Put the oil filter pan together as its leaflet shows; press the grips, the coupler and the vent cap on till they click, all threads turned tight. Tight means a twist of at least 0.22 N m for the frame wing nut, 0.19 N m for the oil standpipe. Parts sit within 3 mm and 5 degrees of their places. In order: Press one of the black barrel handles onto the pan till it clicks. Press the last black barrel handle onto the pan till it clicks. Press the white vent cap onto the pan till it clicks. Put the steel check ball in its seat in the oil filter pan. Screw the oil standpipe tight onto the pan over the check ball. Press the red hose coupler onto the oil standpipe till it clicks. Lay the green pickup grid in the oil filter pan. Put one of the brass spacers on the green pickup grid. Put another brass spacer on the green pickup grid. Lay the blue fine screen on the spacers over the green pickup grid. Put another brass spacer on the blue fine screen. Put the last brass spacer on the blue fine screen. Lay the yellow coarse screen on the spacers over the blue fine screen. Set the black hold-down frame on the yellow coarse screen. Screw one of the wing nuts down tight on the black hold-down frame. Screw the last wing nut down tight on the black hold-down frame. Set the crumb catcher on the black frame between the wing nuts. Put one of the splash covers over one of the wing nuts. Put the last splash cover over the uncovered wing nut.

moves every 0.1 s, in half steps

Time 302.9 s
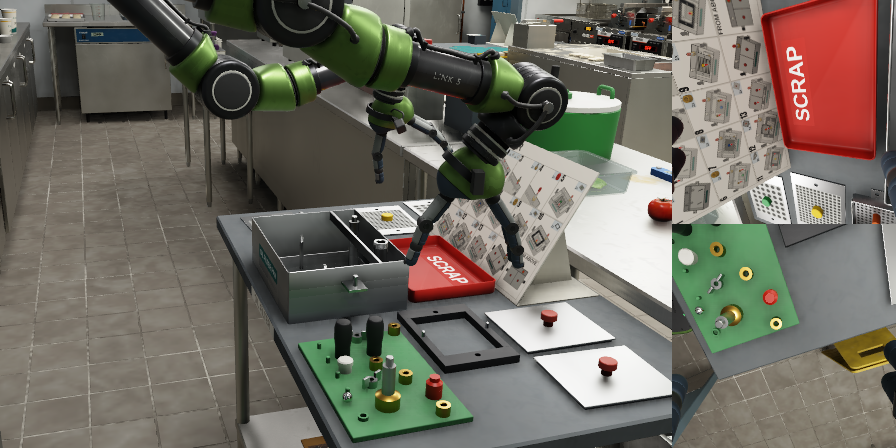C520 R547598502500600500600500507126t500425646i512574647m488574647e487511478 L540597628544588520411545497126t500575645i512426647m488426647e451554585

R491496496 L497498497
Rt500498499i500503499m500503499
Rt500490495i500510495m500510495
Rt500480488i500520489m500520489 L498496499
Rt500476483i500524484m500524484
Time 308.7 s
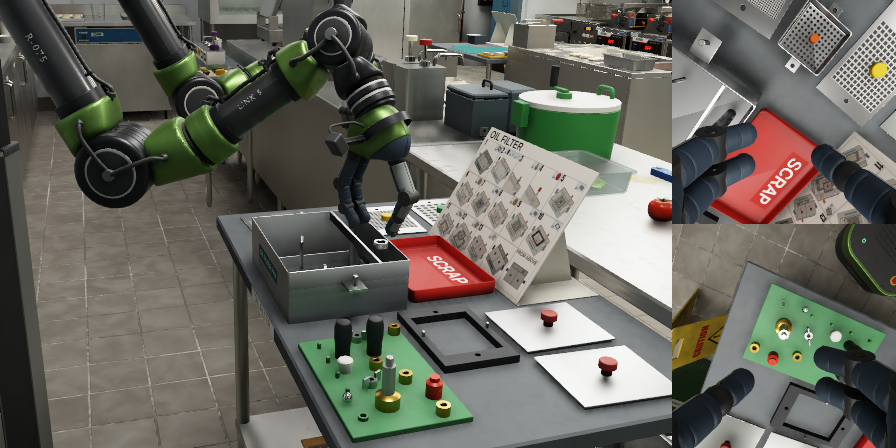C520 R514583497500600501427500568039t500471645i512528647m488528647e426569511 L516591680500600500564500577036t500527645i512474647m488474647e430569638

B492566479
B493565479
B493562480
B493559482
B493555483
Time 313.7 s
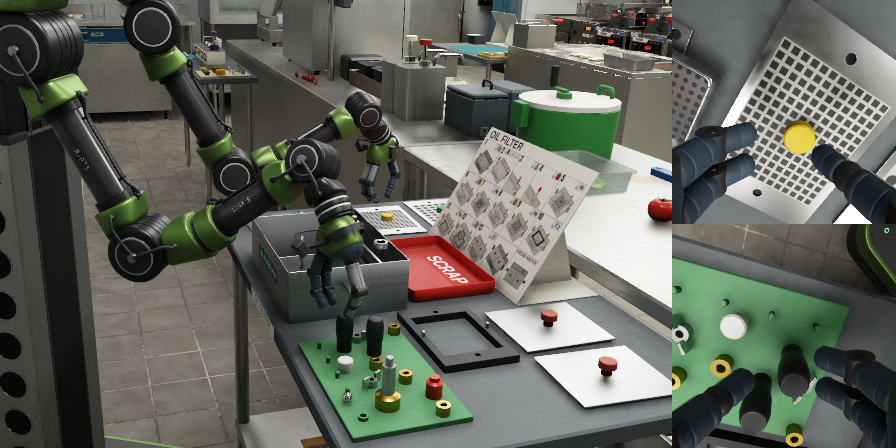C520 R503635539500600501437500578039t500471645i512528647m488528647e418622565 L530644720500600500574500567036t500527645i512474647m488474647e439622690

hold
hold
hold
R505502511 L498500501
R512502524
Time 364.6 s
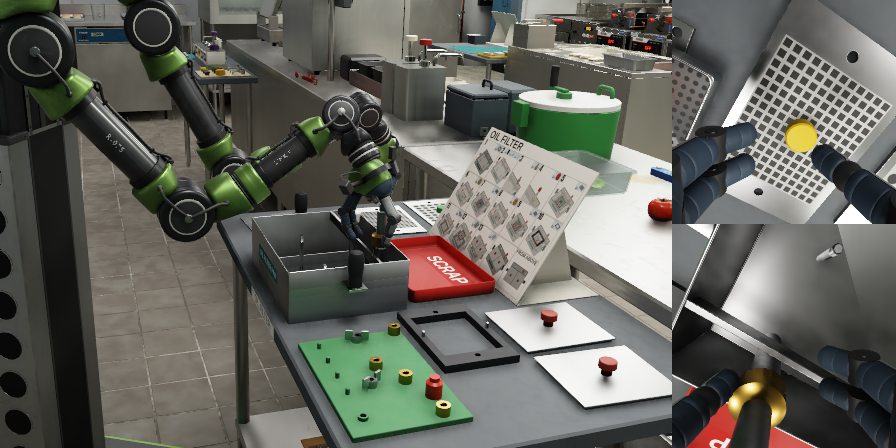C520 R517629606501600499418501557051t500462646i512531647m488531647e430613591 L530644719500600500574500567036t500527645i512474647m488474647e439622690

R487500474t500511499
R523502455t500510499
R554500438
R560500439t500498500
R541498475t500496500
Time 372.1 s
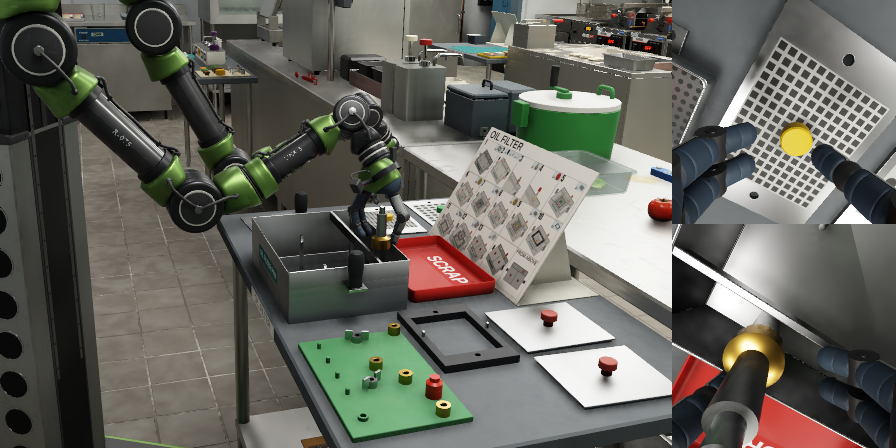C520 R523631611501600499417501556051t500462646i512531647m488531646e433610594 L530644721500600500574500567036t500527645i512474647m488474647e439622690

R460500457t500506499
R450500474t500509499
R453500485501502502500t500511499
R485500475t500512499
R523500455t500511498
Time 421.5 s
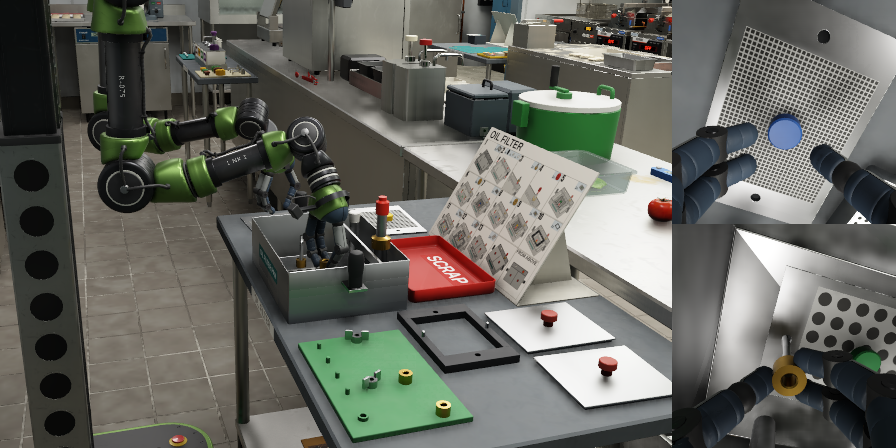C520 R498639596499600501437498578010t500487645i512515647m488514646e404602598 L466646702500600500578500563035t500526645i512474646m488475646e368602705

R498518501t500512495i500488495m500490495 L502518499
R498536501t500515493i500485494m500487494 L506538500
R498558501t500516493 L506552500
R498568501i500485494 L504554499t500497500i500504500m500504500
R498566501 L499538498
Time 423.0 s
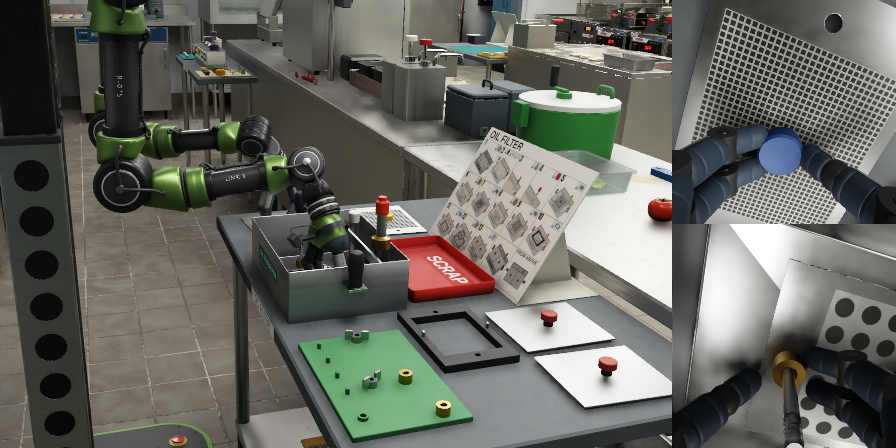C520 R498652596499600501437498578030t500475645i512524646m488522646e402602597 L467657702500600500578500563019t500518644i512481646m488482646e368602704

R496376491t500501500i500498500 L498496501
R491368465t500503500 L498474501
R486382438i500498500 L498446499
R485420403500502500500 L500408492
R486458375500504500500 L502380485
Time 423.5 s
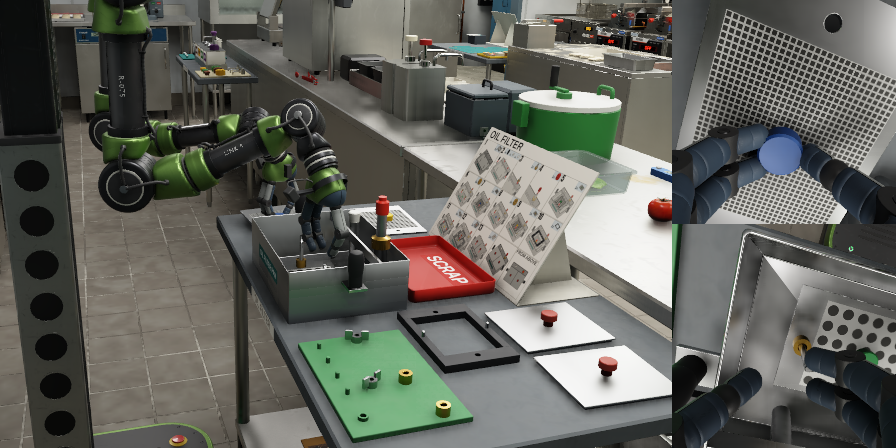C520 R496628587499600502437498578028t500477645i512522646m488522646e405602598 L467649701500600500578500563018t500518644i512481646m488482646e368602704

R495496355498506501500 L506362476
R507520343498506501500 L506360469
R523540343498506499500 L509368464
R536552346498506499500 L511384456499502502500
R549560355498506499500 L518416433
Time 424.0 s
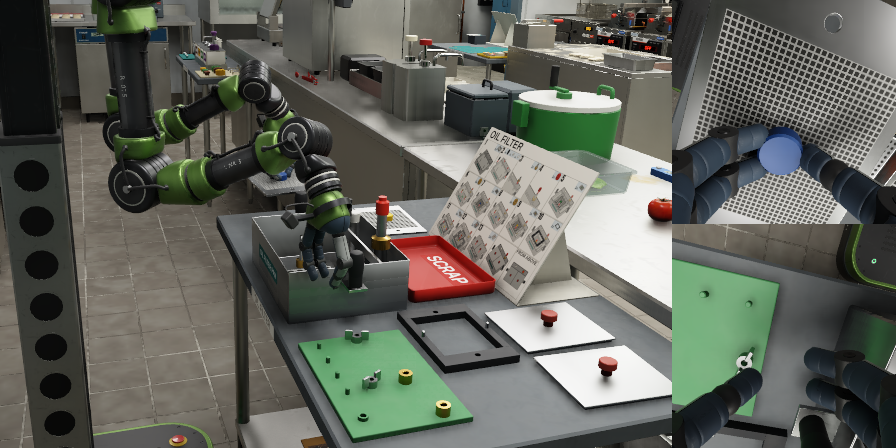C520 R499632554499600502441498581028t500477645i512522646m488522646e413602597 L469622695500600500578500563018t500518644i512481646m488482646e379602702

R556558367498506499500 L523450407499502502500
R553548395 L530478385499502502500
R542534425 L533490372499504502500
R524520459498502499500 L534496367
R510508483 L534498367498504501500
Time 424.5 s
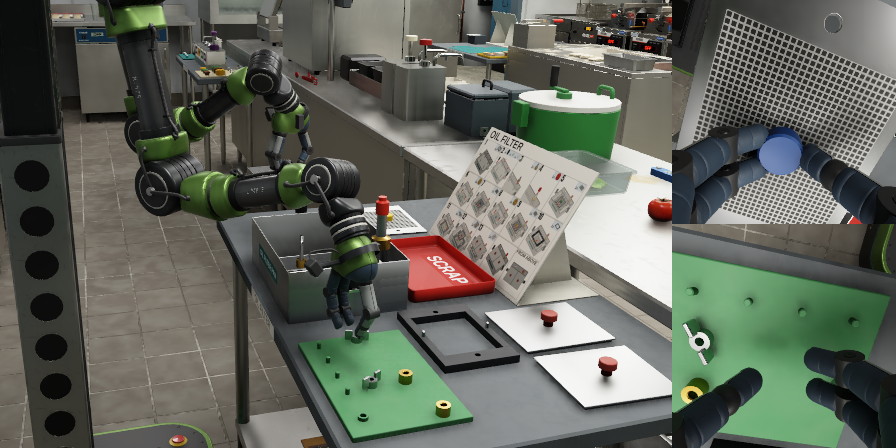C520 R510642533499600502443498582028t500477645i512522646m488522646e426600589 L476616671499600500579501561018t500518644i512481646m488482646e394600694

L534498367498504501500
R499498502498500499500 L534498367496504501500
L535498365496504501500
L535500365496504501500
L534510369498504501500
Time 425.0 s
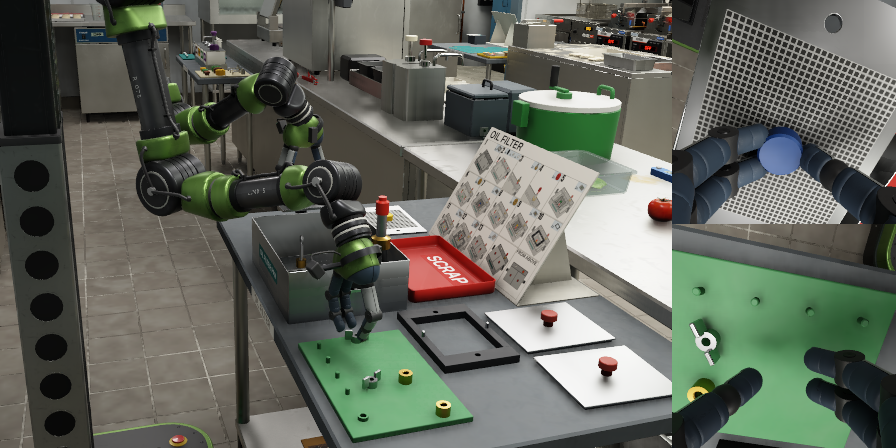C520 R510642532500600500443500582028t500477645i512522646m488522646e426600589 L484616641497600499581503559018t500518644i512481646m488482646e407593679

L534526375498504501500
L529552391498504501500
L522572410
L512578441
L505570472
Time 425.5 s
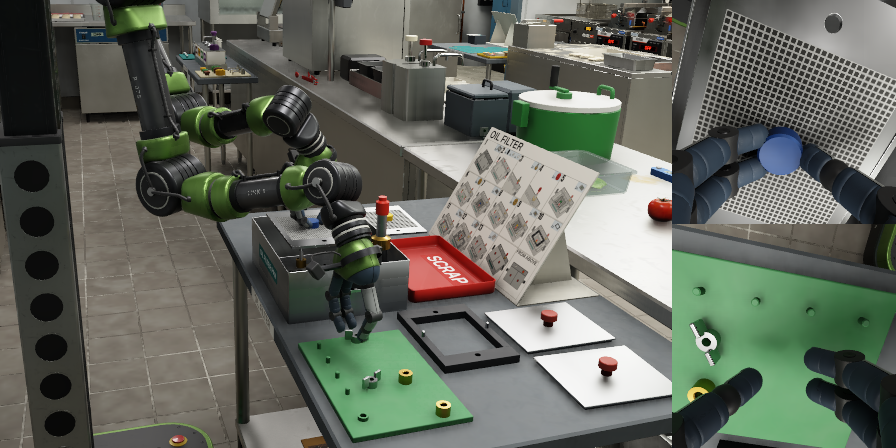C520 R510642532500600500443500582028t500477645i512522646m488522646e426600589 L490626619496600499582504557018t500518644i512481646m488482646e415585667

L502544491
hold
L499502502498500501500
hold
hold
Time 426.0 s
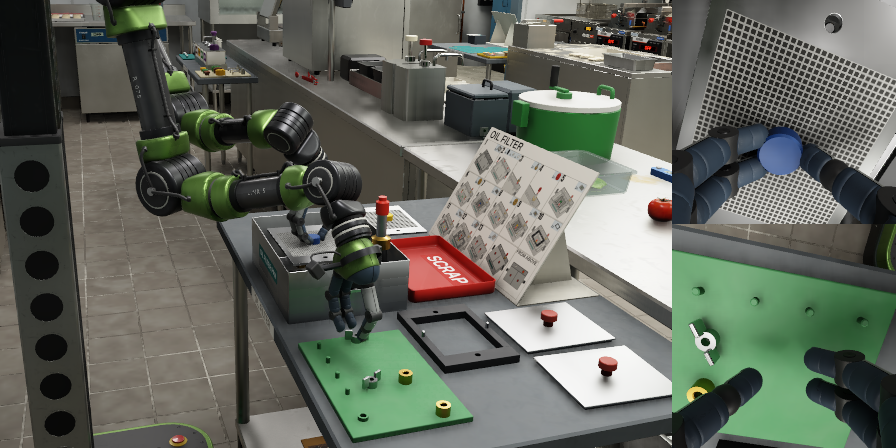C520 R510642532500600500443500582028t500477645i512522646m488522646e426600589 L491634617496600498582504557018t500518644i512481646m488482646e415585667

L497498503
L496500501501502498500
L496504501503504495500
L496506501
L496510501
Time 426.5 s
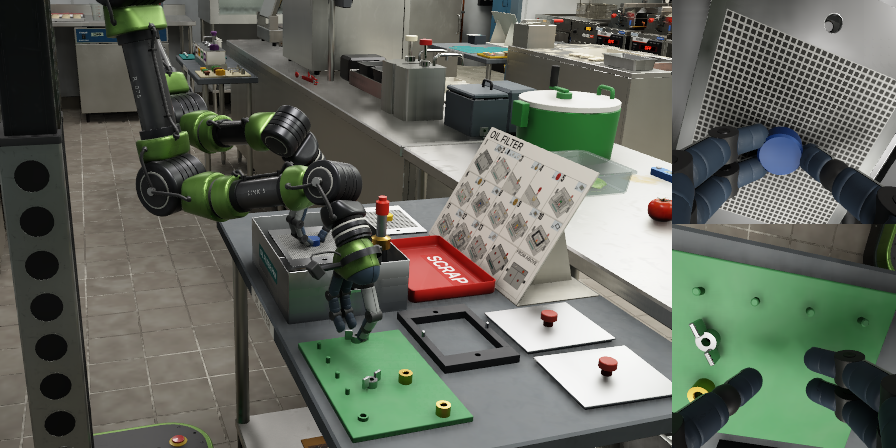C520 R510642532500600500443500582028t500477645i512522646m488522646e426600589 L491635617498600499583502556018t500518644i512481646m488482646e414586667

L496510501
L498510501
L498510501
L499506502
L497502503
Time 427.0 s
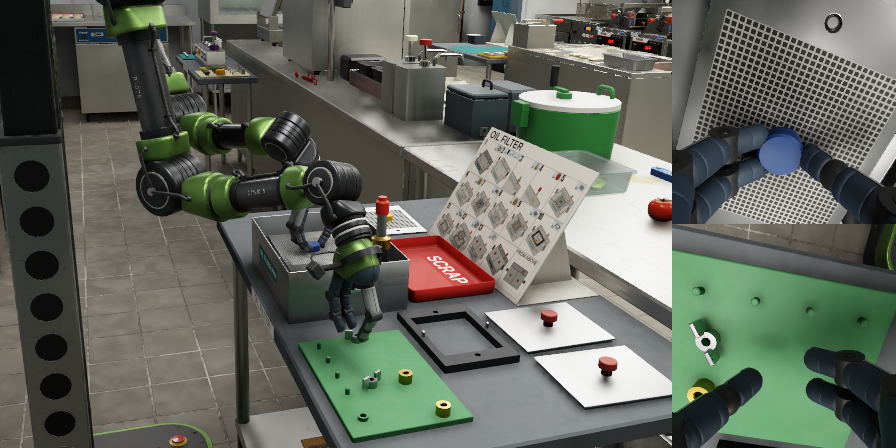C520 R510642532500600500443500582028t500477645i512522646m488522646e426600589 L491638617498600499583502556018t500518644i512481646m488482646e414586667

hold
hold
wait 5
L496518501
L496542501
L496562501
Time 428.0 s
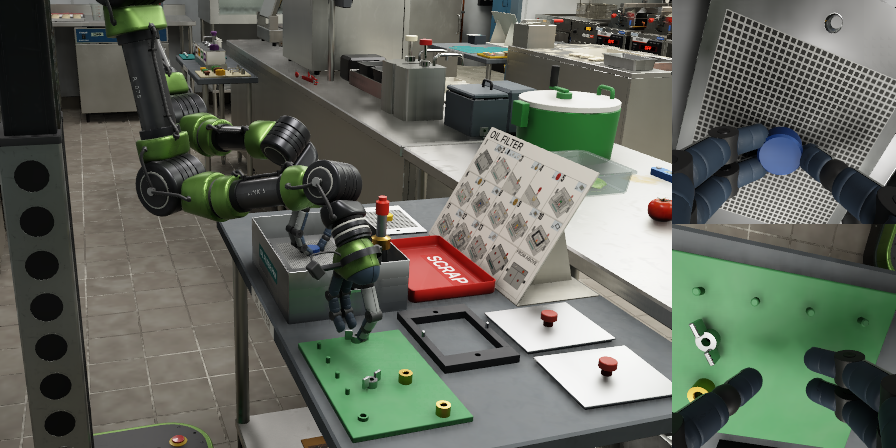C520 R510642532500600500443500582028t500477645i512522646m488522646e426600589 L491640617498600499583502556018t500518644i512481646m488482646e414586667

L497564503t500490496i500511496m500509497
L499544502499500498500t500496499i500504499m500503499
L499522502t500501500i500499500m500499500
Lt500502500i500498500m500498500
R500498500 L496500501t500503500i500497500m500497500
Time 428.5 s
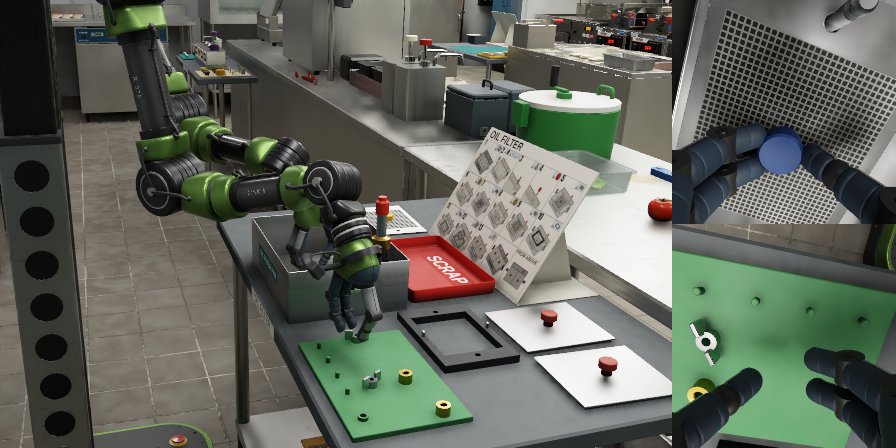C520 R510642532500600500443500582028t500477645i512522646m488522646e426600589 L491650617499600499583502556021t500519645i512480646m488481646e414586667

R520502489 Lt500504500i500496500m500496500
R545508474 L497496503t500505500i500496500m500495500
R579514453 L499474504t500506501
R602520438 L501448512
R596522442 L506416538i500499500
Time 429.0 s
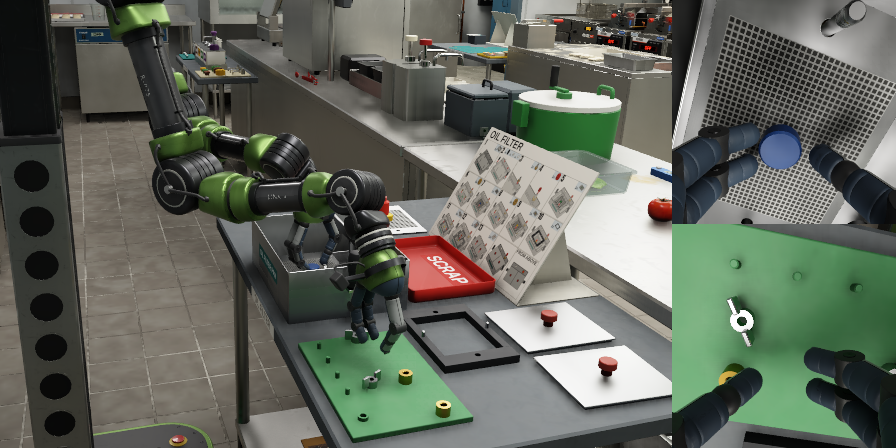C520 R522645525499600501444499583028t500477645i512522646m488522646e437597583 L491647617499600499583502556034t500526645i512475646m488475646e414586667

R573524456 L509398572
R540516477 L516394608
R514504492 L520404631
L529430650
L538458660502500499500
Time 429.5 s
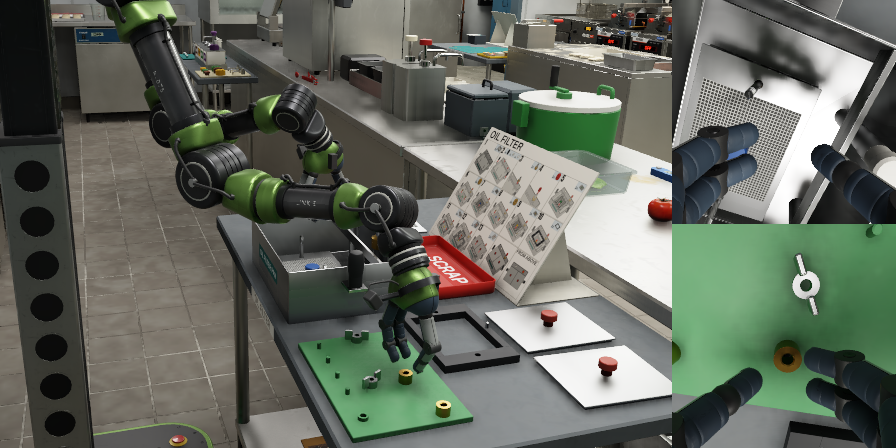C520 R532648519500600501443499583028t500477645i512522646m488522646e447592577 L494628636499600498583502556035t500527646i512475646m488475646e412591678

L547486663
L553504664
L558520660
L562534657
L567544652
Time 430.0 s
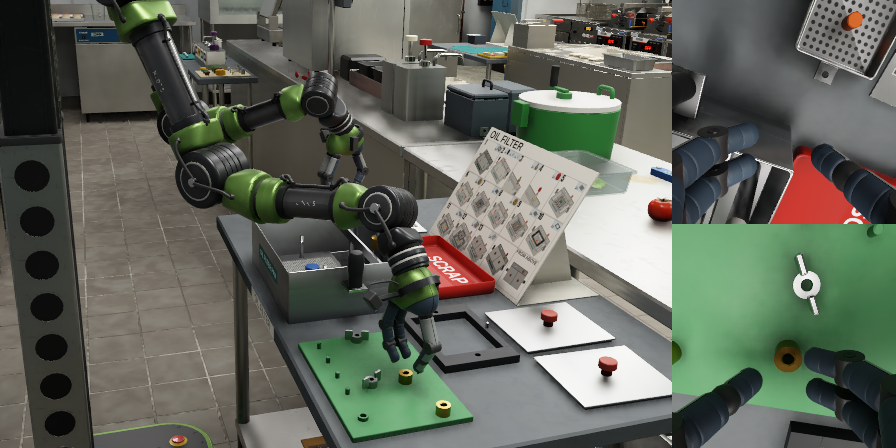C520 R532648519500600500443500583028t500477645i512522646m488522646e447592577 L507628674498600499583502556035t500527646i512475646m488475646e413593691

L570550649
L575554644501500498500
L578556641
L583556635
L580552626501498496500
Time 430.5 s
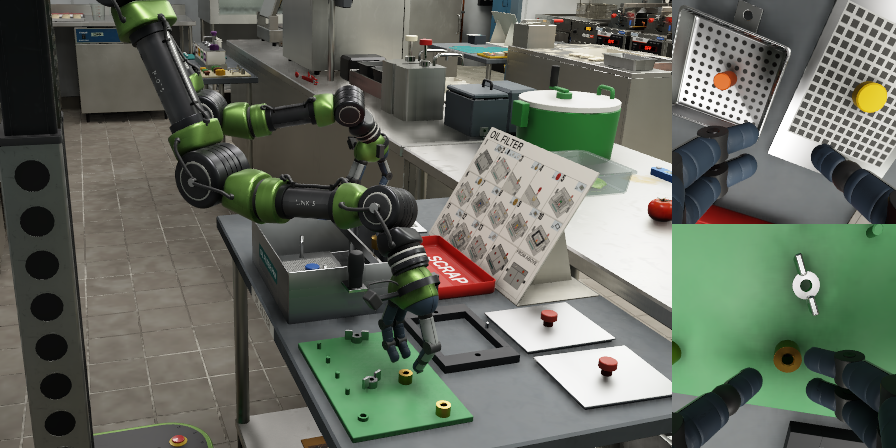C520 R532648519500600500443500582028t500477645i512522646m488522646e447592577 L524640706498600499583502555035t500527646i512475646m488475646e424589701

L568542602
L550530574
L527516540
hold
hold
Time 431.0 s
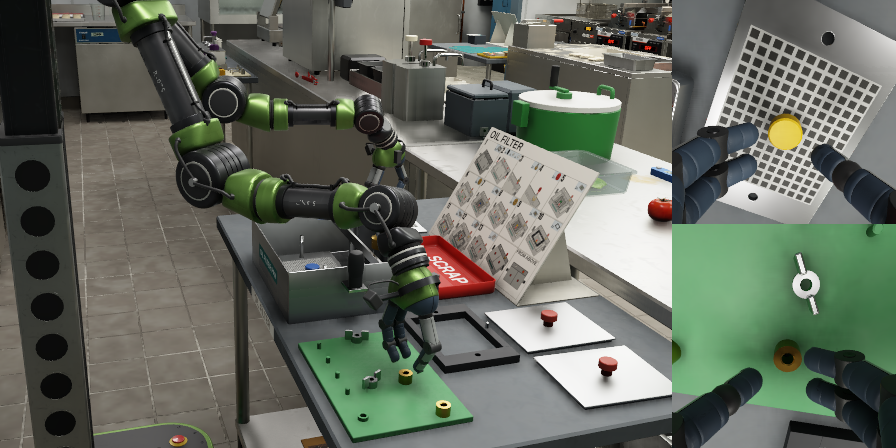C520 R532648519500600500443500582028t500477645i512522646m488522646e447592577 L534646721500600500583501556035t500527646i512475646m488475646e433582707

L498498501
hold
R499500502
R496512501
R494524502
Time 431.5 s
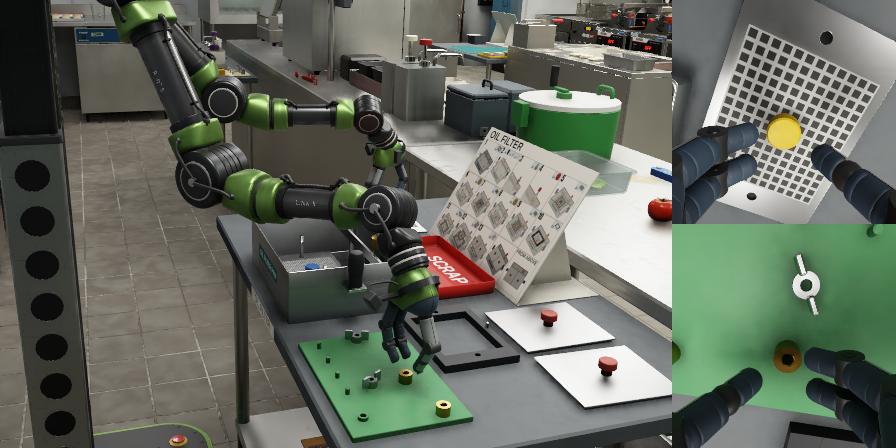C520 R532649519500600500443500582028t500477645i512522646m488522646e447592577 L534646721500600500583500556035t500527646i512475646m488475646e433582707

R494534502
R496534501t500503500i500497500m500497500
R498524501t500504500i500496500m500496500
R498512501i500496500m500496500
Rt500504500i500496500m500496500
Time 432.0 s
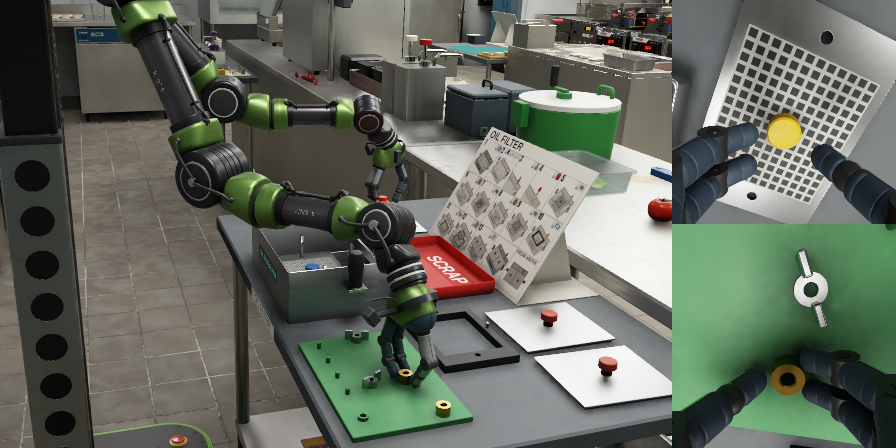C520 R532655519500600500444500583022t500480645i512519646m488519646e447592577 L534646721500600500583500556035t500527646i512475646m488475646e433582706

Rt500504500i500496500m500496500
Ri500496500m500496500
Rt500504500i500496500m500496500
Rt500504500i500501500m500496500
R497494503t500499500i500501500m500496500
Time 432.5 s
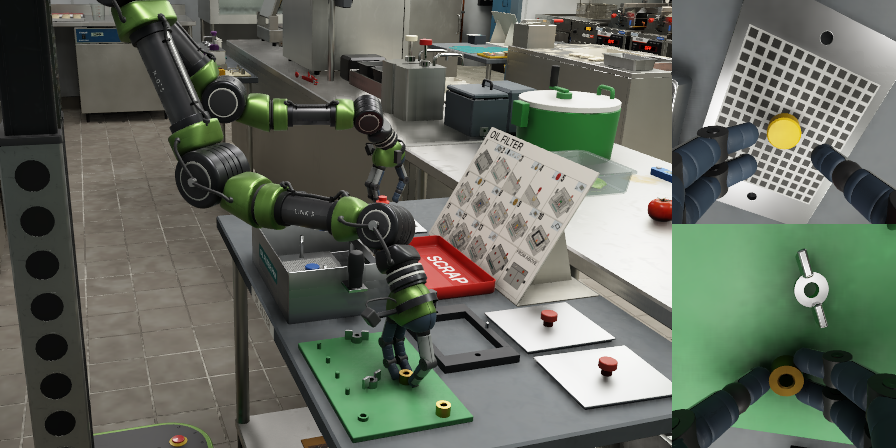C520 R532655519500600500443500583014t500483646i512515647m488514647e447592577 L534646721500600500583500556035t500527646i512475646m488475646e433582706

R495474505t500502499i500497499m500499499
R493448514t500506497i500494498m500496498
R482422540500496500500t500509497i500493498
R469410572500492500500
R455404605500486500500t500507498m500496499
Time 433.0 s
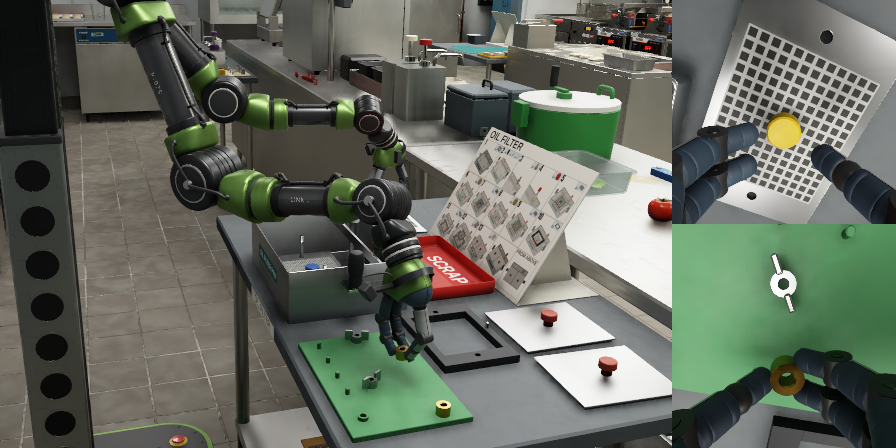C520 R529644525500600500442500581011t500485645i512515646m488513646e443595581 L535646721500600500583500556035t500527646i512475646m488475646e433582706

R450402625500484500500i500492498m500494498
R446402634501482502500t500508497i500491497
R445404636502482501500t500509497m500493498
R443410639502482501500
R440422642502482501500i500491497
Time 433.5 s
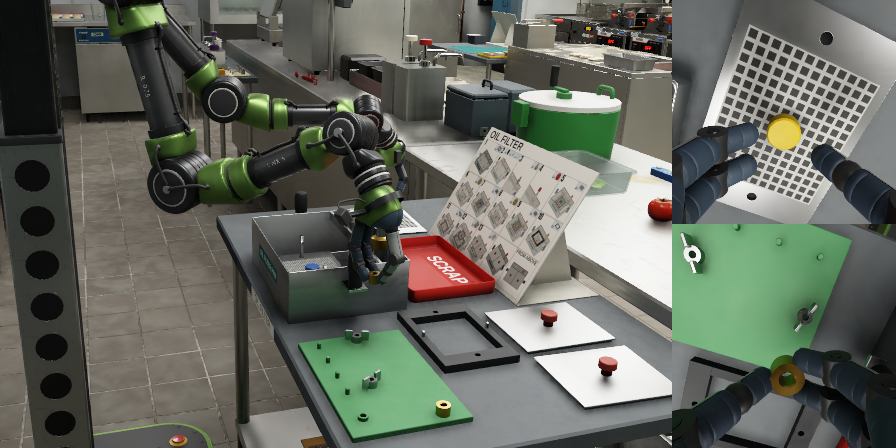C520 R519626550501600499433501574011t500485645i512514647m488512646e429600592 L534646721500600500583500556035t500527646i512475646m488475646e433582706

R438448651503482503500m500493497
R436474657503480503500
R435502662503480503500
R435520662502480501500
R434534660502480501500
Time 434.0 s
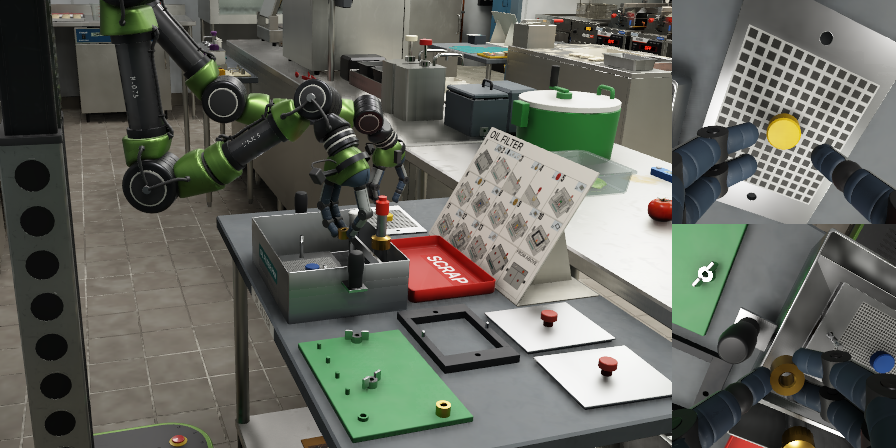C520 R505619586499600500422500563010t500485645i512514647m488512646e414602598 L534646721500600500583500556035t500527646i512475646m488475646e433582706

R434540658502478501500
R436544657502478501500
R436544657502480501500
R437546655502480501500
R441544646502482501500
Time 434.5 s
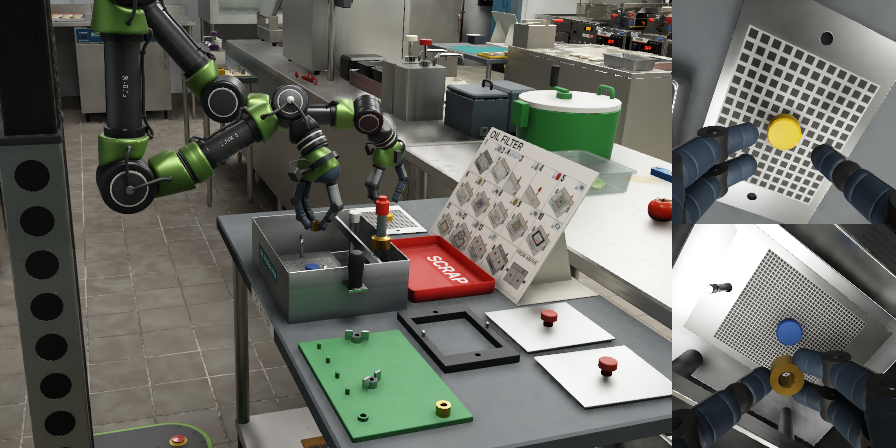C520 R492627617499600500414499551010t500485645i512514647m488512646e403602595 L534646721500600500583500556035t500527646i512475646m488475646e434582706

R452546616502486501500
R465544581502490501500
R481532544
hold
hold
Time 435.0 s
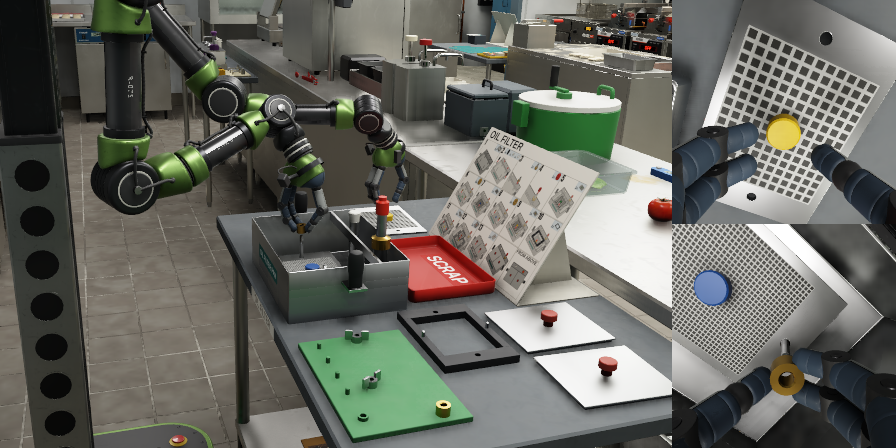C520 R484636637498600500410498544010t500485645i512514647m488512646e403602593 L534646721500600500583500556035t500527646i512475646m488475646e434582706

hold
hold
R498500501
R500504500
R500508500
R500510500
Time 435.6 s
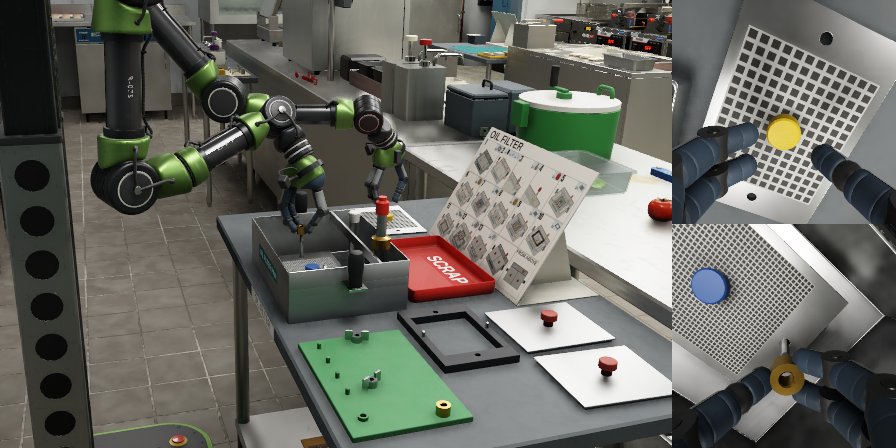C520 R484636637498600501410498544010t500485645i512514647m488512646e403602593 L534646721500600500583500556035t500527646i512475646m488475646e433582706

R498512501
R498512501
R498512501
R498508501
R498504501
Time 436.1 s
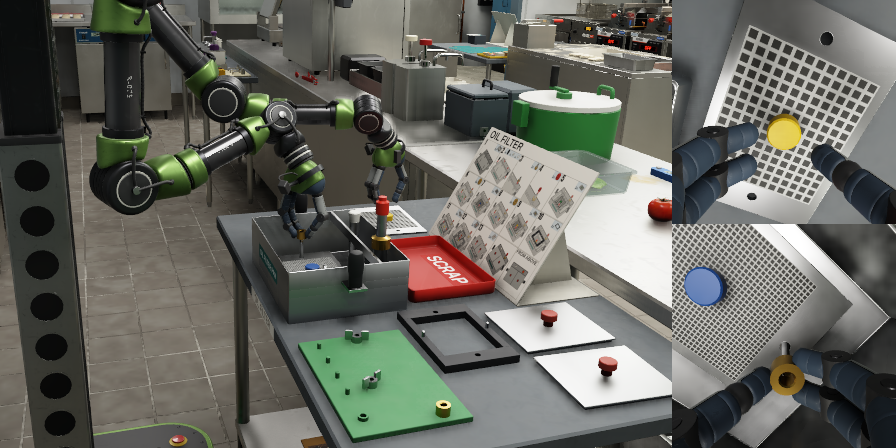C520 R484639637498600501410498544010t500485645i512514647m488512646e403602593 L534646721500600500583500556035t500527646i512475646m488475646e434582706

hold
hold
hold
R498520501
R498542501
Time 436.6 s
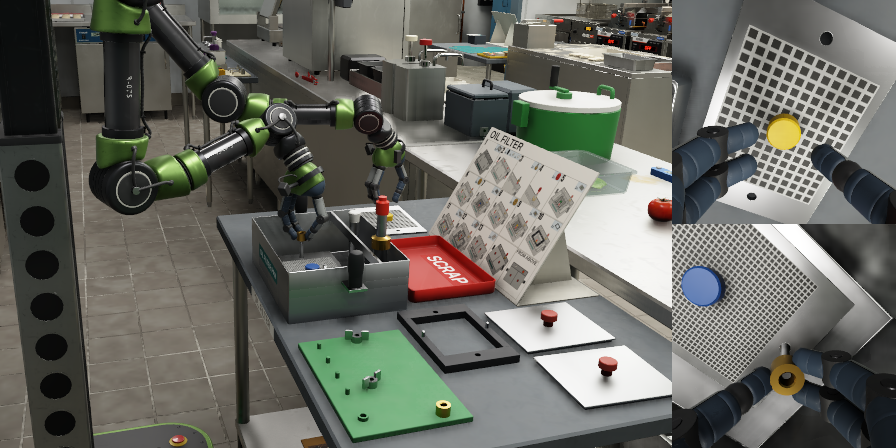C520 R484641637498600501410498544010t500485645i512514647m488512646e403602593 L534646721500600500583500556035t500527646i512475646m488475646e434582706

R498558501
R498556501t500507497i500493497m500495498
R498540501t500502499i500498499m500498499
R498522501t500499500i500501500m500501500
Rt500498500i500502500m500502500
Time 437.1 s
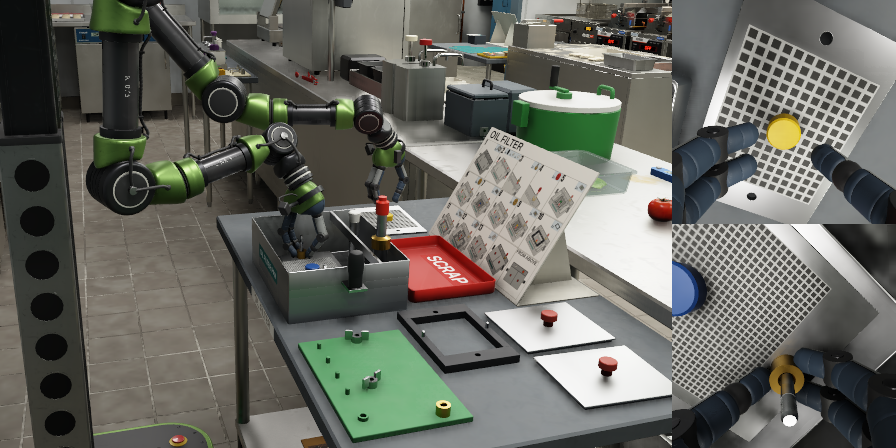C520 R484650637498600501410498544013t500484645i512516647m488513646e401601592 L534646721500600500583500556035t500527646i512475646m488475646e434582706

Rt500497500i500503500m500504500
Rt500495500i500504500m500504500
R498496501t500492501i500506500m500508500
R498476499t500491501i500507500
R499450498t500492501i500504500
